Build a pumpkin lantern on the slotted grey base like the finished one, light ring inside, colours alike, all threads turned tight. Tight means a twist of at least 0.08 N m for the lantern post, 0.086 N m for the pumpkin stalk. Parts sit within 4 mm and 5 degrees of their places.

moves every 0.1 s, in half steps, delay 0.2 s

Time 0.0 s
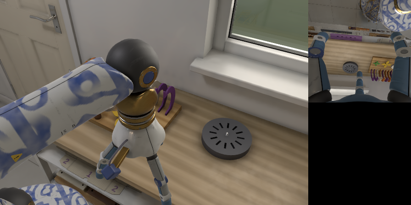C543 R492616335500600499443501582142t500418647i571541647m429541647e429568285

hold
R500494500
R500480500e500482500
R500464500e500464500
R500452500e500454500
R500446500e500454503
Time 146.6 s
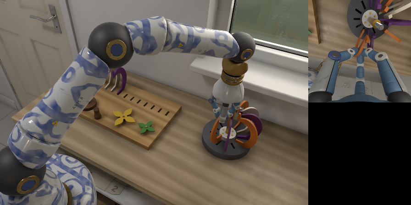C543 R548656410494600501569504428001t500489646i505505645m495505644e477575383

R503508503500504500500
R501510502
R500510500
R500510500
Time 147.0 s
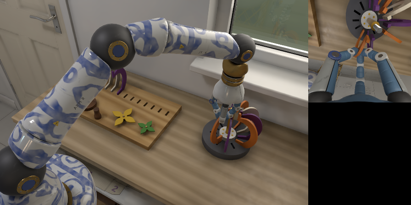C543 R549658411494600501566504425001t500489646i505505645m495505644e477577384

R500510500
R499510498
R499510498502500499500
R499510498
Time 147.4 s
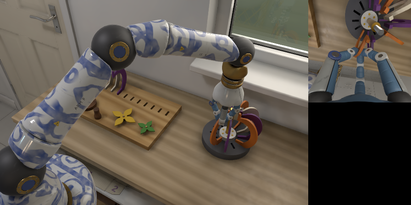C543 R549661411494600501566504425001t500489646i505505645m495505644e478577384

R499510498502500499500
R499508498502500499500
R499506498
R499502498
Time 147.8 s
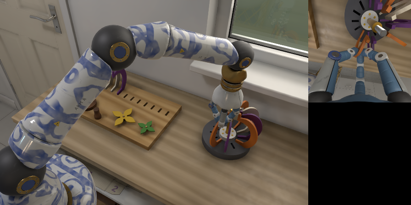C543 R549663410495600502566505425001t500489646i505505645m495505644e478577384

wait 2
Rt500511495i488492492m511493493
Rt500499500i499500500m501500500
Ri501500500m499500500
Rt500499500i501501500m499501500
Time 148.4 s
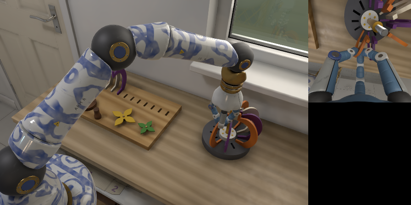C543 R549663410495600503566505425002t500488647i506505646m495505644e478577384

Rt500499499i501501499m499501499
Rt500498499i501501499m498501499
R500496500t500492500i508504500m492503501
R500488500i509504500m491503501
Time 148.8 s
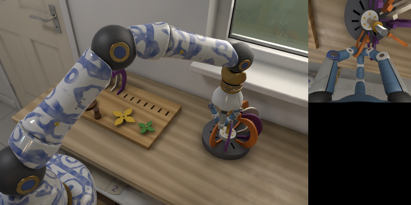C543 R549664410495600503566505425007t500485647i508506646m493507645e478577384

R500472500t500496500i508503501m492503502
R498460501500498500500
R488460510500488500500t500501500m497501501
R476472519500476500500
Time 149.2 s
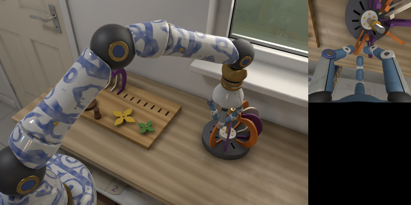C543 R549661410495600503566505425022t500479647i515510646m485509646e477576384

R462486534500460500500
R449496546499444498500
R432500559498428499500
R425500565498418499500i501500500
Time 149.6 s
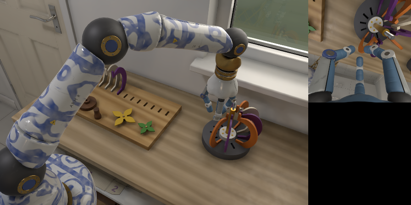C543 R543655415495600502580505441024t500480647i517510647m483510646e474573383

R422500568500414500500
R421500571500412500500
R419498571499412498500
R419500571499414498500
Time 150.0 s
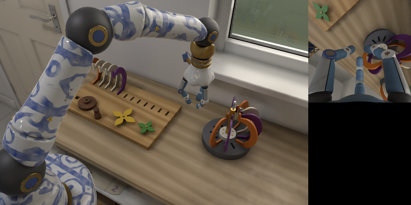C543 R527655428496600499600504496025t500480647i518510647m483510646e466568386

R420500569500414500500
R422500568500414500500
R420500569500412500500
R420500569500412500500
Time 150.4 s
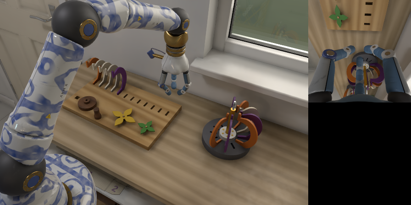C543 R512655441498600497587503549025t500480647i518510647m483510646e459565388

R421500571500414500500
R421500571502414499500
R420500569502414501500
R420500569502412501500
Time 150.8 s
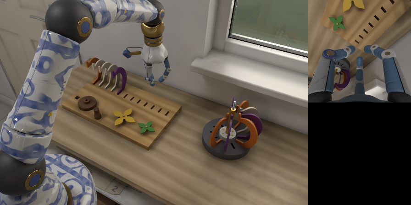C543 R494655457500600497534502594025t500480647i518510647m483510646e454566392

R420500569500412500500
R418500569500412500500
R418500569500414500500
R423500566501416502500
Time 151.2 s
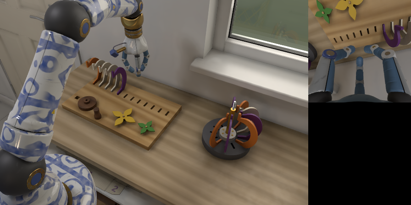C543 R477655471501600499471502596025t500480647i518510647m483510646e452569397

R434500559501426502500
R445502549502440501500
R463512531502460499500
R478520517500476500500
